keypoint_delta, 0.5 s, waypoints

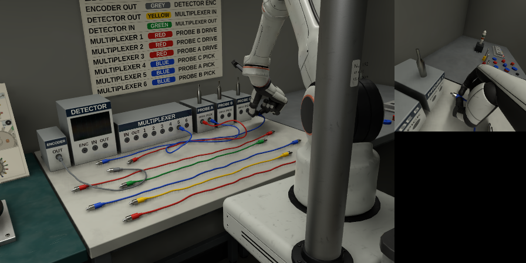R 225 444 1385, -23 92 32, 82 0 58, 0, tips 25 52 154, 26 79 157, 9 64 90, -14 61 80, -31 59 73. Base. Camera 482, -2 34 94, 100 4 0

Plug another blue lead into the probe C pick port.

R482498535501502492500502493t501505498i500496498m500500500r500500499l501500499 B500500500
